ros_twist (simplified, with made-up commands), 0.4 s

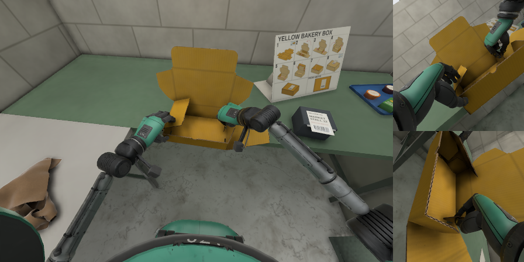R 526 -85 48, 42 -12 -90, 50 86 12, 0, tips 11 41 122, 17 51 125, 6 45 62, -10 43 56, -22 42 51. L 449 135 90, 60 -25 -76, -70 28 -65, 52, tips 15 -11 125, 20 -82 125, 4 -76 125, -13 -78 121, -28 -80 109. Base. Head 4 46. Camera 124 6 504, 61 5 -79, 7 -100 -1

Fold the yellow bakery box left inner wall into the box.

right_twist: {linear: {x: 0.000, y: 0.000, z: 0.000}, angular: {x: 0.00, y: 0.00, z: 0.00}}
right_gripper: {position: 0.000}
right_thumb: {thumb_x: 0.000, thumb_y: 0.000, thumb_z: 0.000}
right_index: {index_x: 0.000, index_y: 0.000, index_z: 0.000}
right_middle: {middle_x: 0.000, middle_y: 0.000, middle_z: 0.000}
right_ring: {ring_x: 0.000, ring_y: 0.000, ring_z: 0.000}
right_little: {little_x: 0.000, little_y: 0.000, little_z: 0.000}
left_twist: {linear: {x: 0.010, y: -0.006, z: 0.003}, angular: {x: -0.01, y: -0.03, z: -0.03}}
left_gripper: {position: 0.058}
left_thumb: {thumb_x: -0.001, thumb_y: 0.023, thumb_z: 0.000}
left_index: {index_x: 0.000, index_y: -0.011, index_z: 0.000}
left_middle: {middle_x: 0.000, middle_y: -0.003, middle_z: 0.000}
left_ring: {ring_x: 0.000, ring_y: 0.000, ring_z: 0.000}
left_little: {little_x: 0.000, little_y: 0.000, little_z: 0.000}
cmd_vel: {linear: {x: 0.000, y: 0.000}, angular: {z: 0.000}}
head: {pan: 0.00, tilt: 0.00}
